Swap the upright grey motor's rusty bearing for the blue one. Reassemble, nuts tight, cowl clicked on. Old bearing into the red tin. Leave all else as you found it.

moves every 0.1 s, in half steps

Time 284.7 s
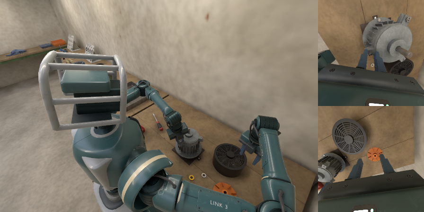C537 R585656342500600500551500414050e555612274 L513676388515598513592482535020e463611442

L500500500480378483500
L500500500482378485500
L500500500482378485500
L500500500482378485500
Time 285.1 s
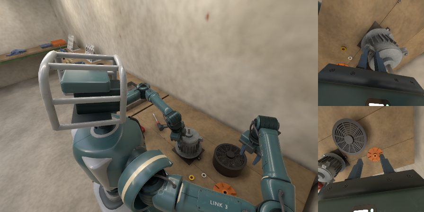C537 R585656342500600500551500414050e555612274 L513676388515598513529483594020e463616443

L500500500480378483500
L500500500480378483500
L500502500479378485500
L500502500479378485500
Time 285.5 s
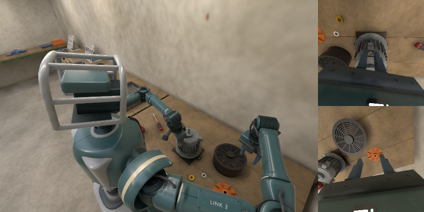C537 R585656342500600500551500414050e555612274 L513676388515598513444498583020e462622443

L502502501480376483500
L500502500482378485500
L500502500482386487500
L500500500488426490500
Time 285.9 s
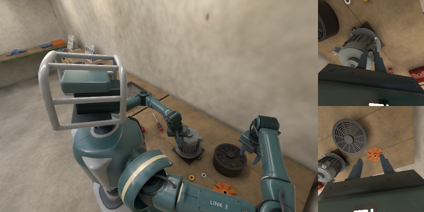C537 R585656342500600500551500414050e555612274 L513677388515598513402513515020e461630441

L500500500495470496500
Le502492501
hold
hold
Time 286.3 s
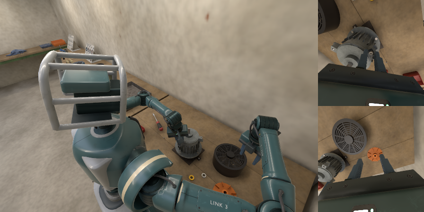C537 R585656342500600500551500414050e555612274 L513677388515598513401514509020e461630441

L500500500503518503489
L500500500506538505500
L501500498511570509500
L498500499517598511500
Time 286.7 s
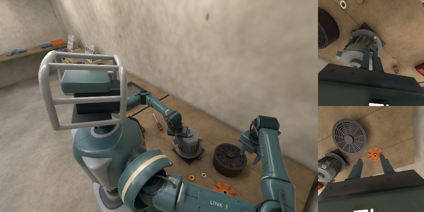C537 R585656342500600500551500414050e555612274 L514677388515598513410508544010e461627442

L498500499520614514500
L498500499518618515497
L497500500518616515500
L497500500518616515500
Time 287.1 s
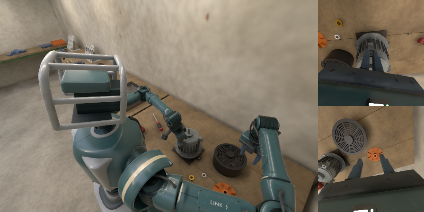C537 R585656342500600500551500414050e555612274 L514677388516598513472492596010e462621443

L497500500520616517500
L497502500521616515500
L496502502521616515500
L497502503520618517500
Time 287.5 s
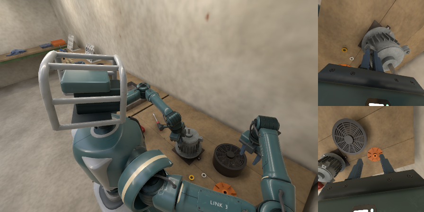C537 R585656342500600500551500414050e555612274 L514677388516598513553481582010e463616443

L497502503520616517500
L497502503521616515500
L497502503521616515500
L497502503521616515500
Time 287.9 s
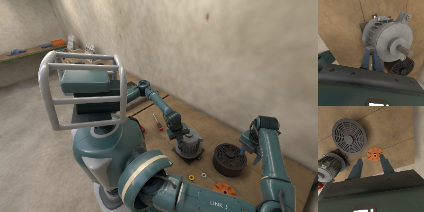C537 R585656342500600500551500414050e555612274 L514677388516598512598483512010e463611442

L499502504520616517500
L499502504520616517500
L500502503521616515500
L500502503521616515500
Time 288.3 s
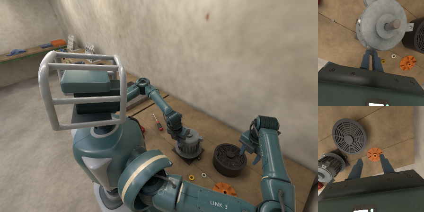C537 R585656342500600500551500414050e555612274 L513677388515598513575497434009e464607442

L500502503520616514500
L500502503518616515500
L500502503520616517500
L500500503521616515500
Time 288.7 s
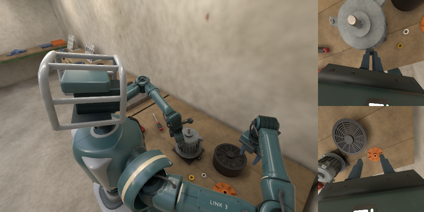C537 R585656342500600500551500414050e555612274 L513677388515598512501512401010e464604441

L499500502520618514500
L500500500520610514500
L500502500512570510500
L500502500505528504500
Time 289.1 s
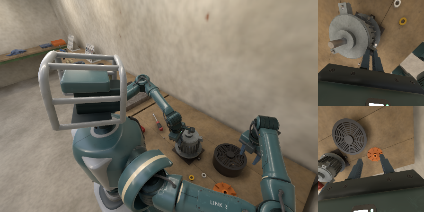C537 R585656342500600500551500414050e555612274 L513677388515598512442519421010e464601440

hold
hold
L500500500495464496510e501498498
L500498500489426491500
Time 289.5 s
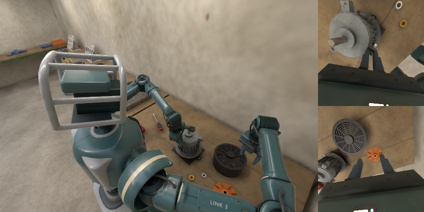C537 R585656342500600500551500414050e555612274 L513677388515598513455518412017e464601440

L500496500485398487500
L500498500482386485500
L500500500480380483500
L500500500480378483500
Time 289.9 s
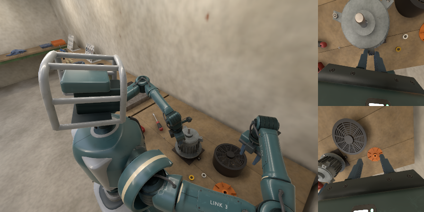C537 R585656342500600500551500414050e555612274 L513677388515598513535507406020e464604441

L500498500482378485500
L500500500479378485500
L500502500479378485500
L500500500480378483500e500510500
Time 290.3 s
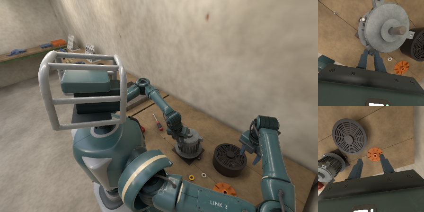C537 R585656342500600500551500414050e555612274 L513677388515598513594490467020e463608442

L500500500482378485500
L501500498480378483500
L502500501480378483500
L500500500479378485500
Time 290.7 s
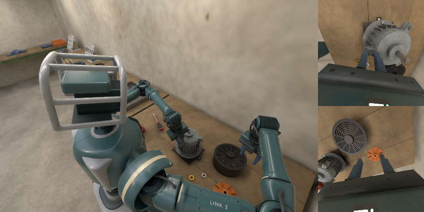C537 R585656342500600500551500414050e555612274 L513676388515598513583480552020e463611442

L500500500479378485500
L500500500480378483500
L500500500482378485500
L500500500482378485500
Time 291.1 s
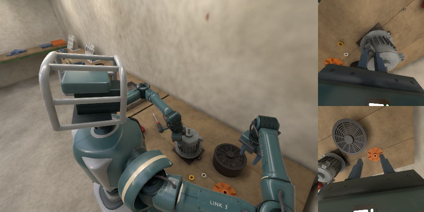C537 R585656342500600500551500414050e555612274 L513676388515598513521484596020e463616443

L500500500480378483500
L500500500480378483500
L500502500479378485500
L500504500479378485500
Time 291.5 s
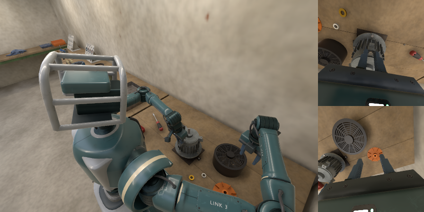C537 R585656342500600500551500414050e555612274 L513676388515598513438499578020e462622443

L502502501480378486500
L500500500483386486500
L500500500488426490500
L500500500495470496500
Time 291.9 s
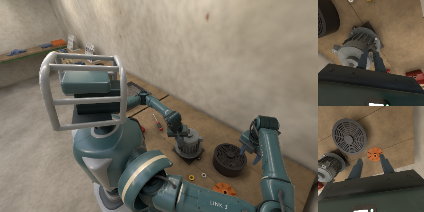C537 R585656342500600500551500414050e555612274 L513677388515598513402513513020e461628442

hold
hold
L500500500503518503489
L500500500506538505500
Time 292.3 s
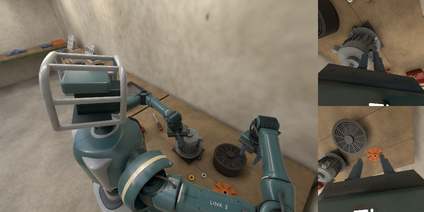C537 R585656342500600500551500414050e555612274 L513677388515598513403512520012e461628442

L500500500511570509500
L498502499517598511500
L498502499518614513500
L498502499518616515500
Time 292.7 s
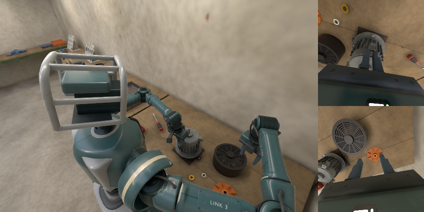C537 R585656342500600500551500414050e555612274 L514677388516598513430502572010e462623442

L497502500520616517500
L497502500520616517500
L497500500520616517500
L497500500518616515500
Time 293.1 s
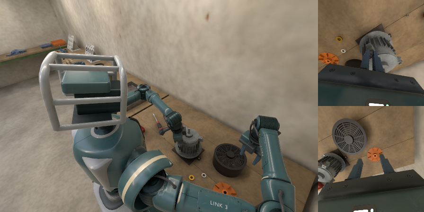C537 R585656342500600500551500414050e555612274 L514677388515598513507486599010e463618442

L497500503518616515500
L497500503518616515500
L497502503521616515500e504470498
L497502503521616515500
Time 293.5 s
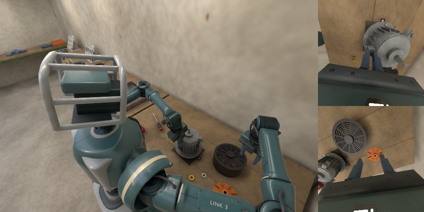C537 R585656342500600500551500414050e555612274 L514677388516598512578480559010e463612443

L499502502521616515500
L499502502520616517500
L499502502518616515500
L499502502518616515500
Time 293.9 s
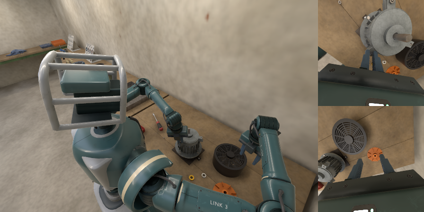C537 R585656342500600500551500414050e555612274 L514677388515598512594489469010e463608442

L499502502520616514500
L499502502520616514500
L499502502520616517500
L499500502520614517500
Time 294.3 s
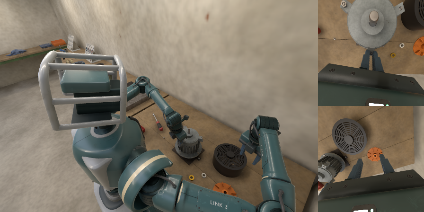C537 R585656342500600500551500414050e555612274 L513677388515598513540506409010e464605441

L499500502520614514500
L499500502520616514500
L499500502520616517500
L499500502518608515500
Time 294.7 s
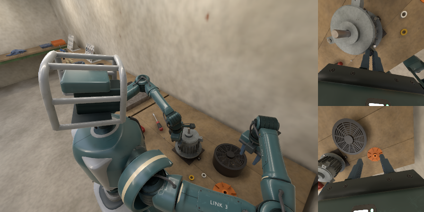C537 R585656342500600500551500414050e555612274 L513677388515598513460518410010e464602440

L500500500512570510500
L500500500506528502500
hold
L500500500500500500500
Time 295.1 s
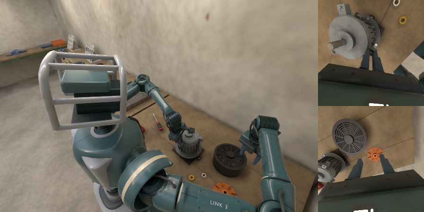C537 R585656342500600500551500414050e555612274 L513677388515598513441520422010e464601440

hold
hold
L500498500495466496510
L500498500489428491500
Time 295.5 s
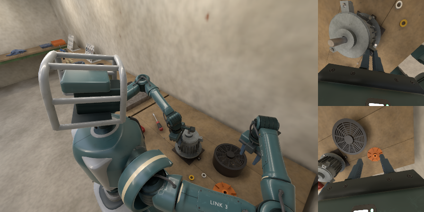C537 R585656342500600500551500414050e555612274 L513677388515598513454518413015e464601440

L500498500483400486500e499504502
L500498500482386485500
L500498500482380485500
L500500500479378485500
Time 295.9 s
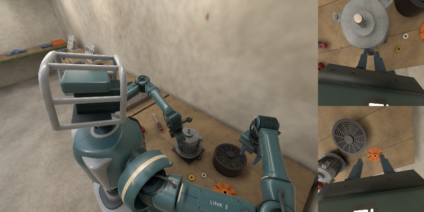C537 R585656342500600500551500414050e555612274 L513677388515598513533508406020e464602441

L500502500479378485500
L500500500480378483500
L500500500480378483500
L499500502480378483500
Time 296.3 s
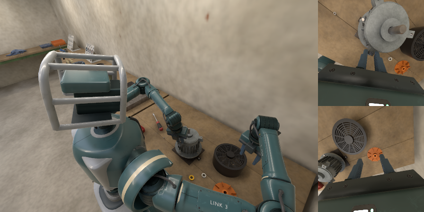C537 R585656342500600500551500414050e555612274 L513677388515598513589492456020e464606442

L502500501479376485500
L500500500480376486500
L500500500482378485500
L500500500482378485500
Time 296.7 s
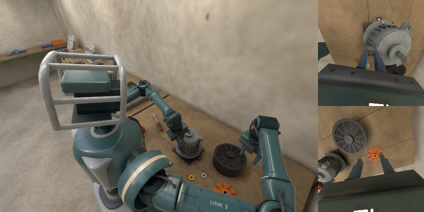C537 R585656342500600500551500414050e555612274 L513677388515598513583480551020e463611442

L500500500480378483500
L500500500480378483500
L500500500480378483500e497520500
Re500500500 L500500500480378483500
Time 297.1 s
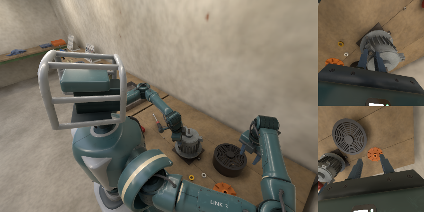C537 R585656342500600500551500414050e555611274 L513676388515598513511485598020e463616443

L500500500480378483500e498524499
L500502500479378485500
L502500501479378485500
L500502500480378486500
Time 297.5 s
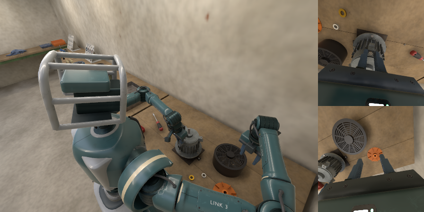C537 R585656342500600500551500414050e555612274 L513677388515598513430502572020e462622443

L500502500482378485500
L500502500482386485500
L500500500488426490500
L500500500495470496500
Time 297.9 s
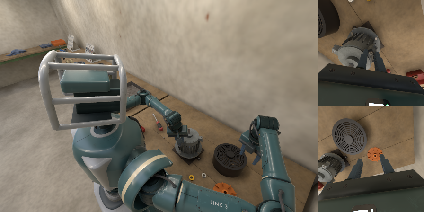C537 R585656342500600500551500414050e555612274 L513677388515598513402514514020e461628442

hold
hold
L500500500503518503489
L500500500506538505500
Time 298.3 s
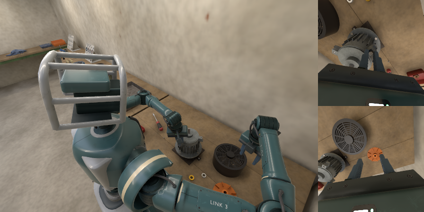C537 R585656342500600500551500414050e555612274 L513677388515598513403512521011e461628442

L500500500512572510500
L500500500517600514500
L500500500518614515500
L499500502518616515497
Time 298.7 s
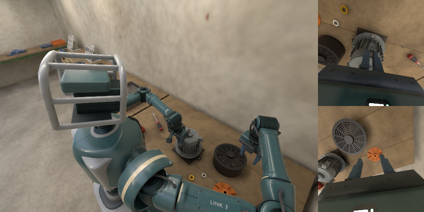C537 R585656342500600500551500414050e555612274 L514677388515598513439499580010e462623442

L499500502520618514500
L499500502520618514500
L499500502520618514500e503468500
L499502502520616517500
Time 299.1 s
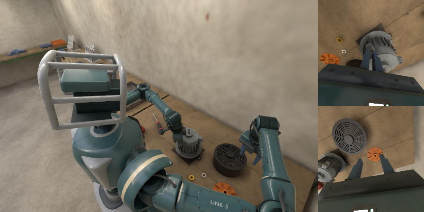C537 R585656342500600500551500414050e555611274 L514677388516598512520485597010e462617443

L499502502521616515500
L497502503521618515500
L497502503520618517500
L497502503520616517500
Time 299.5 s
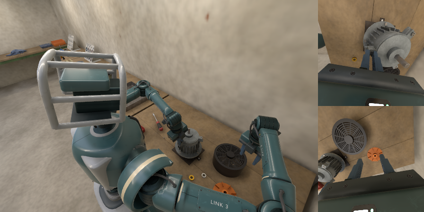C537 R585656342500600500551500414050e555611274 L514677388515598512586481547010e463611442

L497502503521616515500
L499502502521618515500
L499502502521618515500
L499502502520618517500
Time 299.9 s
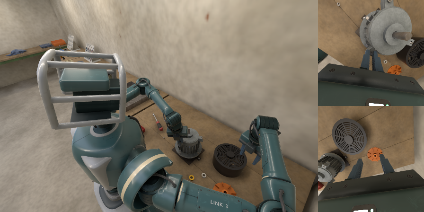C537 R585656342500600500551500414050e555611274 L513677388516598513593490464009e464607442

L500502503518618515500
L500502503518616515500
L500502503520616514500
L499502502520610514500
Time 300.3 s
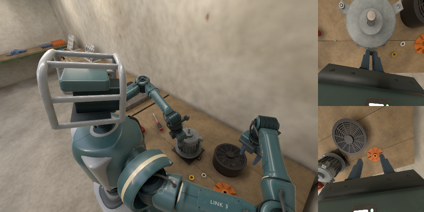C537 R585656342500600500551500414050e555611274 L513677388515598512545504411009e464604441

L499502502514572509500
hold
L499500502502504501500
hold
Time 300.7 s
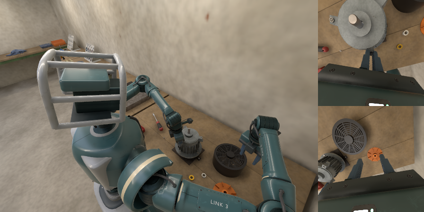C537 R585656342500600500551500414050e555611274 L513677388515598512514510402009e464602441

hold
L499500502502498501509
hold
hold
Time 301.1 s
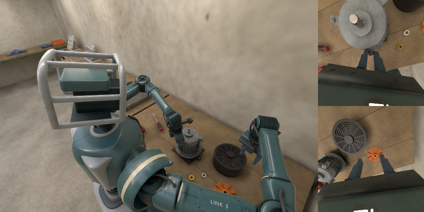C537 R585656342500600500551500414050e555611274 L513677388515598513515511402018e464602441

hold
hold
L501490498
L500476503
L488456521497492500500
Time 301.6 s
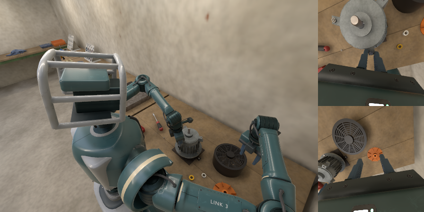C537 R585656342500600500551500414050e555611274 L513675388515598513515511402018e464601441

L470446545493484502500
L450462578492478504500
L436494601490476505500
L433526608490472505500
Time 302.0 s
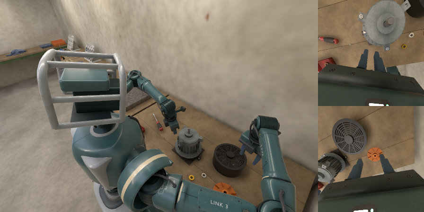C537 R585656342500600500551500414050e555611274 L504668403511599510528506404018e449598452

L434550604490470505500
L440576593489470507500
L449594580491470508500e426548529
L460610563494470508500e455548517
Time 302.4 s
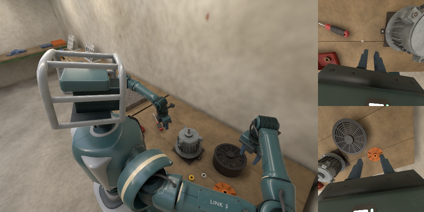C537 R585656342500600500551500414050e555611274 L491682422505600504548501412018e429607462

L470618548495472506500
L480620530495476506500
L489608517495480506500
L498570506497488503500
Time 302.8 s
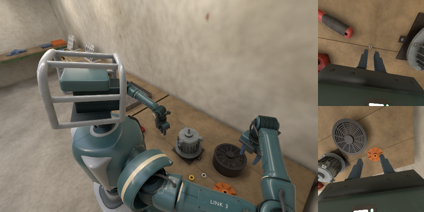C537 R585656342500600500551500414050e555611274 L486707429500600500563500422018e427619462

L500532500
L500512500
L500510500
hold
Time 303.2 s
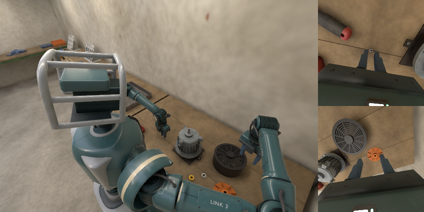C537 R585656342500600500551500414050e555611274 L486712429500600500564500423018e428622461

hold
hold
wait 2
L500508500498498499500
L501516498
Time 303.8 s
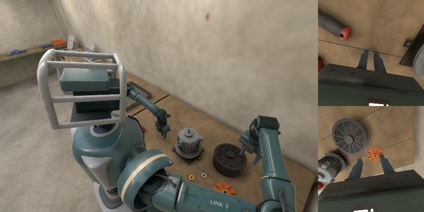C537 R585656342500600500551500414050e555611274 L486712429500600500564500424018e428622461

L498520499500498500500
L500518500
L500516500
L500512500
